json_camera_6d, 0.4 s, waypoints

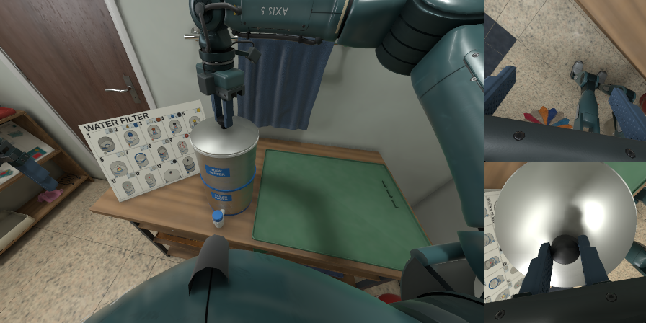R -48 -109 421, 0 71 71, 67 52 -52, 30. L -439 57 311, 0 71 71, 95 -22 23, 110. Base. Head -8 45. Camera 563, 0 -71 -70
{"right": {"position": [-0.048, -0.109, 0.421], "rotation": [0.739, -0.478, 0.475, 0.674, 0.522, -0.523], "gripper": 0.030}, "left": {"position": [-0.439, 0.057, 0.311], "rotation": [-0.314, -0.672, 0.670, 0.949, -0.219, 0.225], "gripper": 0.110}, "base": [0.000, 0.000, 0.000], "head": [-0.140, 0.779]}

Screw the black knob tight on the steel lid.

{"right": {"position": [-0.048, -0.109, 0.421], "rotation": [0.738, -0.478, 0.476, 0.674, 0.522, -0.523], "gripper": 0.040}, "left": {"position": [-0.439, 0.057, 0.311], "rotation": [-0.309, -0.673, 0.672, 0.951, -0.217, 0.220], "gripper": 0.110}, "base": [0.000, 0.000, 0.000], "head": [-0.139, 0.780]}
